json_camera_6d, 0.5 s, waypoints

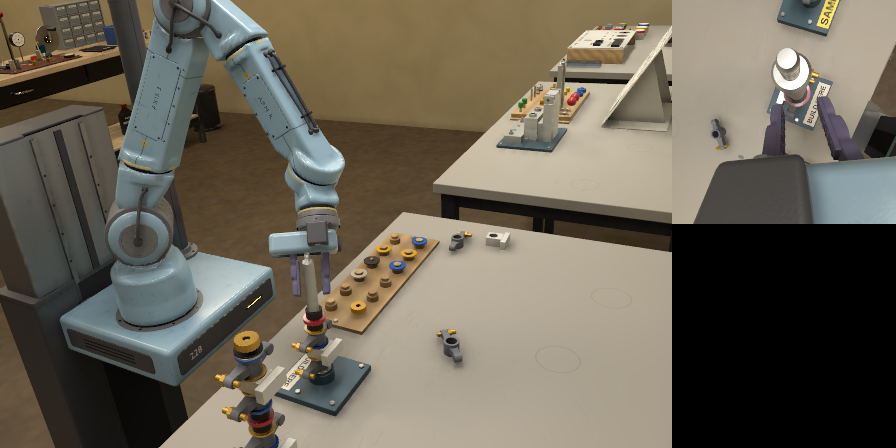R -21 97 961, 7 97 -25, -100 8 3, 33. Base. Camera 666, -9 -90 -43
{"arm": {"position": [-0.021, 0.097, 0.961], "rotation": [-0.052, -0.247, -0.968, -0.996, 0.080, 0.033], "gripper": 0.033}, "base": [0.000, 0.000, 0.000]}

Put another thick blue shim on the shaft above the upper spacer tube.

{"arm": {"position": [0.009, 0.056, 1.046], "rotation": [0.033, -0.264, -0.964, -0.990, 0.126, -0.068], "gripper": 0.042}, "base": [0.000, 0.000, 0.000]}
